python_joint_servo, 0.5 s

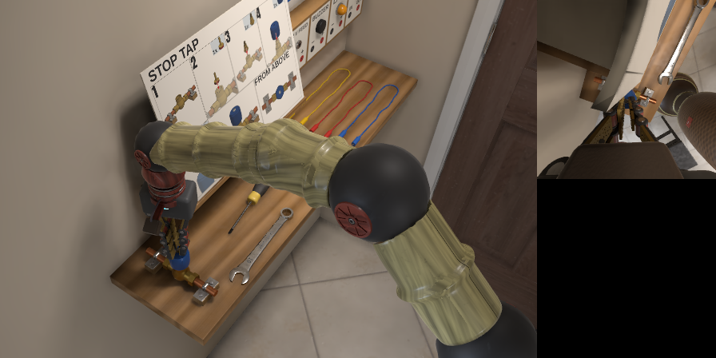R joints 18 9 32 79 -1 60 61, 595 -181 117, 0 -1 -100, -98 -21 1, 8. Torso joints 122. Camera 206 371 1040, 23 -63 -74, -93 -37 3
arm.servo_j([0.306, 0.149, 0.559, 1.387, -0.013, 1.043, 1.064])
arm.gripper.move(0.008)
torso.move(0.122)

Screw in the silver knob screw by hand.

arm.servo_j([0.304, 0.144, 0.560, 1.397, -0.011, 1.025, 2.121])
